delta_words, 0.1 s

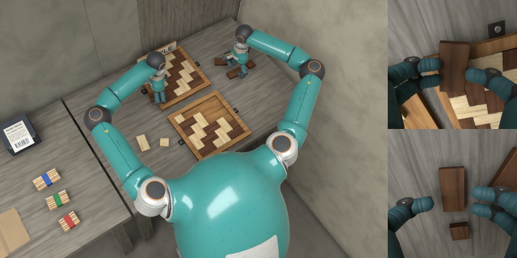R 254 1390 1038, 0 100 0, -49 0 87, 44, tips 0 -31 130, 12 30 131, -12 30 131. L -80 1373 880, 0 100 1, -27 -1 96, 28, tips 0 24 130, 12 -21 131, -12 -21 131. Base. Camera 1423, 4 88 47, 100 -5 0

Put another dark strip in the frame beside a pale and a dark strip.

R right 0 open 1t500500500i500500500m500500500 L right 50 down 1 near 21 ccw 6 close 15t500496498i500505498m500504498 B500500500
